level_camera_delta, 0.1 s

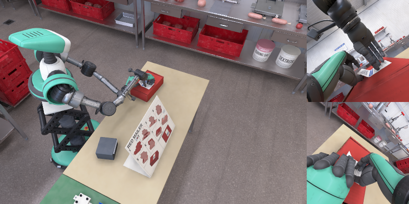R -40 1228 1218, 0 100 -1, 53 1 85, 21, tips 15 28 125, 20 64 125, 4 64 125, -13 65 122, -27 67 109. L -92 1212 1244, 50 51 70, -31 86 -40, 14, tips 16 -25 124, 16 -65 125, 7 -44 68, -10 -40 61, -22 -40 54. Base. Camera 2119, 1 77 64, 100 -1 0

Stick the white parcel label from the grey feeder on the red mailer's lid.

R500510498499500501501t499502499i501503501m501500501l500500500 L500500497500500500507t497506499i500498500m500499503r500500502l501501504 B500500500
